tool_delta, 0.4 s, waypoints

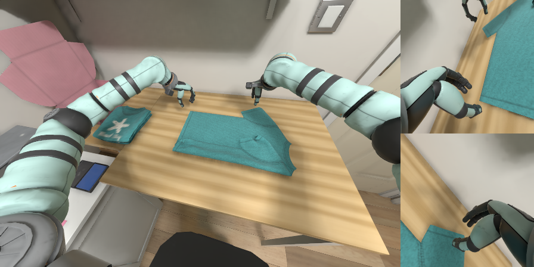R 222 361 496, 0 100 3, 13 -3 99, 36, tips 13 15 105, 18 63 105, 3 64 105. L -79 366 501, 0 100 0, -78 0 -62, 35, tips 12 -15 105, 18 -63 105, 3 -64 106. Base. Camera 442, -4 76 65, 100 5 0

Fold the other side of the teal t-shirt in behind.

R487505516499500514500t499500500i500500500m500499500 L504495513501499446501t500500500i500500500m500500500 B500500500
